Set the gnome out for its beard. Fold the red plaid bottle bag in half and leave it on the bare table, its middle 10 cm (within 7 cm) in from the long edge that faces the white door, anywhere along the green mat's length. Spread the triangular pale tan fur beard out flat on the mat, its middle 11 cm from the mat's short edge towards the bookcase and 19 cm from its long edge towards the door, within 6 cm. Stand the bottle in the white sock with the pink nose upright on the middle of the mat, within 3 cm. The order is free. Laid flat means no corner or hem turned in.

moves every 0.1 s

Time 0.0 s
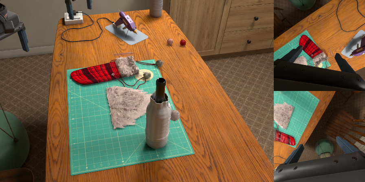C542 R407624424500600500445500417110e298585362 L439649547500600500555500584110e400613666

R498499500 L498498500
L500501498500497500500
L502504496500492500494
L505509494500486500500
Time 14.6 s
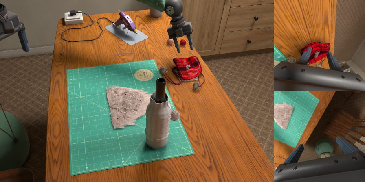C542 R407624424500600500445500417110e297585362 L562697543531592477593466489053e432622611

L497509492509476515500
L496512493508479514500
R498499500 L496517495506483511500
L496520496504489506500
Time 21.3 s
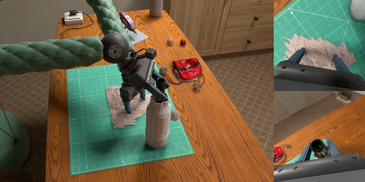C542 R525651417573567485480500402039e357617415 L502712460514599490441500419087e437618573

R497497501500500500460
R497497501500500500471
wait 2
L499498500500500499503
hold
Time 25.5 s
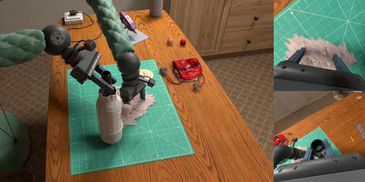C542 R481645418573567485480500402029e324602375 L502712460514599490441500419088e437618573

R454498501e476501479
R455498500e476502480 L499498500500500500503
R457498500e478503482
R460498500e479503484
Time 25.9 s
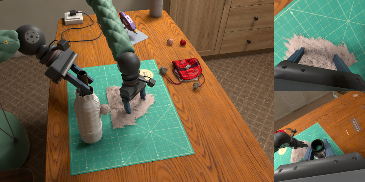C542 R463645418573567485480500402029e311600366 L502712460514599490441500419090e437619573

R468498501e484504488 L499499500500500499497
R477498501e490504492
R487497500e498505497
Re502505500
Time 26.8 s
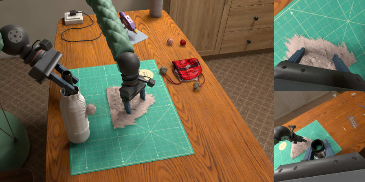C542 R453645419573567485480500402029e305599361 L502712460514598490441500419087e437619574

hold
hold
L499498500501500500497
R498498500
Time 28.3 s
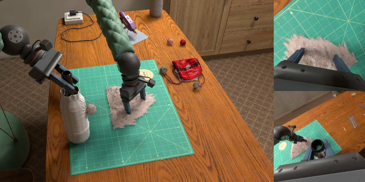C542 R453645419573567485480500402029e305599361 L502712460514599490441500419090e437619573

L499500497500501500500
L500500488500505499500
L501500478500508499500
L501500470500511500500
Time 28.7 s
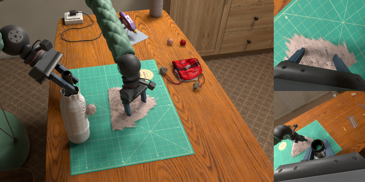C542 R453645419573567485480500402029e305599361 L503712455514598489436500423087e437620569

L501500467500513500500
R498497500 L501500464500514500503
L501500464500514499500
L501500464500514499500
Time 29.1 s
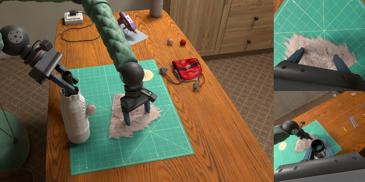C542 R453646418573567485480500402029e305599361 L504712441511598487423500437090e436624556

L502500465500514500497
L502500464500514500500
L501500465499514499500
L501500465499514499500
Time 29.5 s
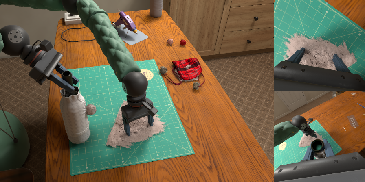C542 R453646418573567485480500402029e305599361 L505712426508598485411500454087e433629540

L501500466500513500500
L500500466500513500500
L500499470500512499500
L499500478500509499500
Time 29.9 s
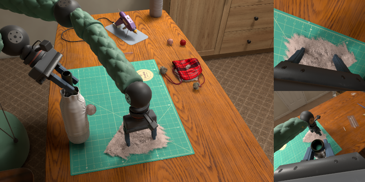C542 R453646418573567485480500402029e305599361 L506712413505599484404500471087e427635523

L498500487499506500503
L498500495
hold
L498500501500500499497
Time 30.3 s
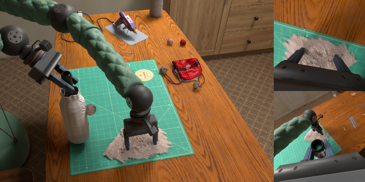C542 R453645418573567485480500402029e305599361 L506712409504598483403500476090e425636517

hold
hold
L498500501
hold
hold
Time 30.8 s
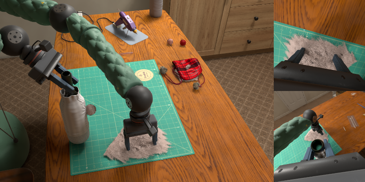C542 R453646418573567485480500402029e305599361 L506712409504598483403500476087e425636517

hold
L498488501500500500503
L498475502
L500462507
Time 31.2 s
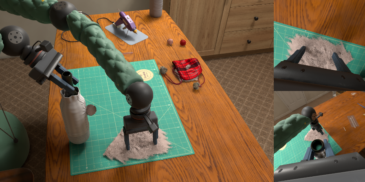C542 R453646418573567485480500402029e305599361 L506706409504598483403500476090e425634518

R499496503 L503455515
R504496510 L508459530
R511497518 L513470543
R518498527e529504519 L517479551
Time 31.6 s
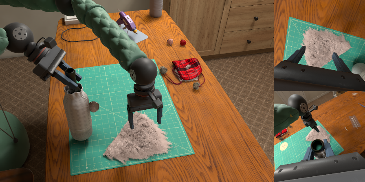C542 R457645423573567485480500402029e308599363 L511691422505598483403501476090e430624531

R523498532e533503523 L516483552
R524497533e535503526 L515484552
R523496534e535505527 L515483553
R522495534e534506528 L514484551
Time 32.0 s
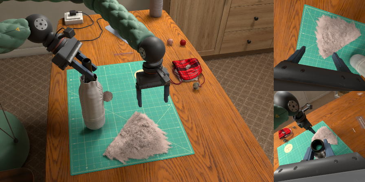C542 R468645437573567485480500402029e320598373 L518686444504598483403500476090e435620551

R522496533e534506530 L515483551
R522497532e532507530 L515484550
R523497532e532507532 L515484551
R523496533e533509534 L515483551
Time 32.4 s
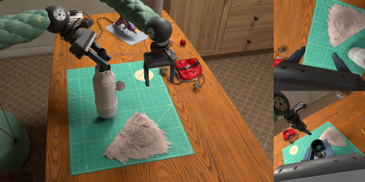C542 R479645451573567485480500402029e333598385 L525680466504598483403500476090e437617568

R522496533e531509534 L515483552
R520498530e528509533 L515483552
R516500524e523510528 L514484550
R510504516e518513521 L515484550
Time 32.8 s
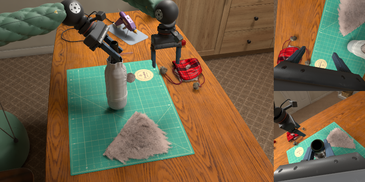C542 R488646463573567485480500402029e342599397 L533674488504598483403500476090e436615583

R505506509e514515514 L515483549
R501510504e510515509 L513485546
R499509501e508512507 L512486542
R498504500 L509489532
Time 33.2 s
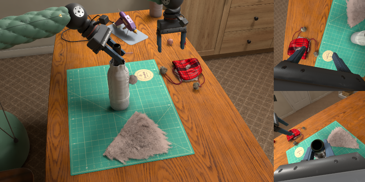C542 R489651465573567485480500402029e345602399 L539668507504598483403500476090e435613594

L506491523
R498498499 L502494511
hold
hold
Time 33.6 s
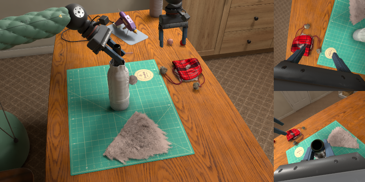C542 R489651465573567486480500402029e345602399 L541667511504598483403500476090e435613596

hold
R498498500
L498498500
L497498500
hold
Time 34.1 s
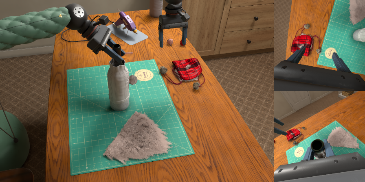C542 R489651465573567485480500402029e345602399 L540667511504598483403500476090e435613596

hold
hold
R498497500
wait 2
L498497499
hold
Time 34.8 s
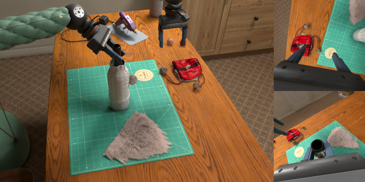C542 R489651465573567485480500402029e345602399 L540667511504598483403500476090e435613597

hold
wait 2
R498498500500500500540
hold
hold
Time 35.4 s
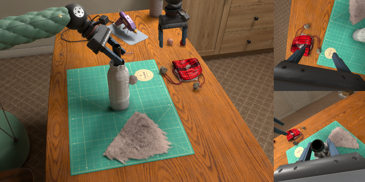C542 R489651465573567485480500402059e345602399 L540667511504598483403500476090e435613596

hold
hold
hold
R498496499
R498486499
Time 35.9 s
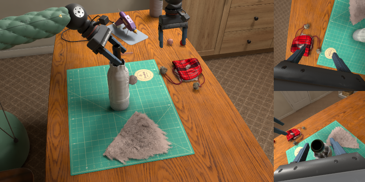C542 R489651465573567485480500402069e345602399 L540667511504598483403500476090e435613596

R499473499
R499459500e502488509
R495451500e500483508
R484453497e494482500
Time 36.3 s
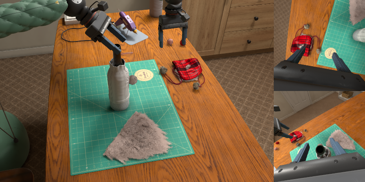C542 R488636465573567485480500402069e343594400 L540667511504598483403500476090e435613596

R471460493
R458475490
R449489488
R449496488e475497472
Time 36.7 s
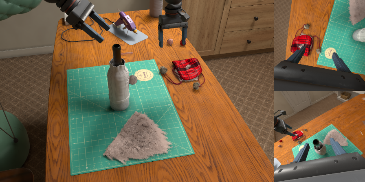C542 R473625461573567485480500402069e333587390 L540667511504598483403500476090e435613596

R454496490e477497476
R465497493e485500484
R475498495
R487499497
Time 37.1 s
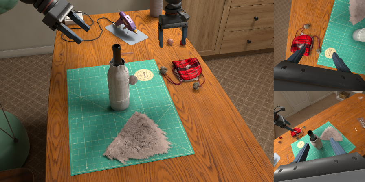C542 R458624458573567485480500402069e323584381 L540667511504598483403500476090e435613596

L498498500
R499499500
hold
hold
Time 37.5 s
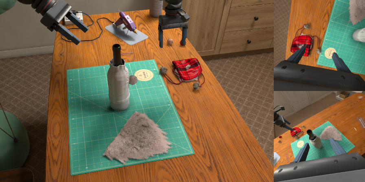C542 R457624458573567485480500402069e322584380 L540667511504598483403500476090e435613596

hold
R498498500 L498498500
L499498500
hold
hold
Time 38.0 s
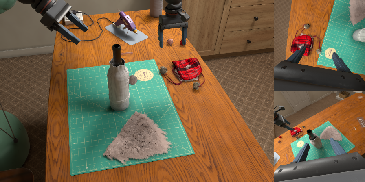C542 R457624458573567485480500402069e322584380 L540667511504598483403500476090e435613596

hold
hold
hold
hold
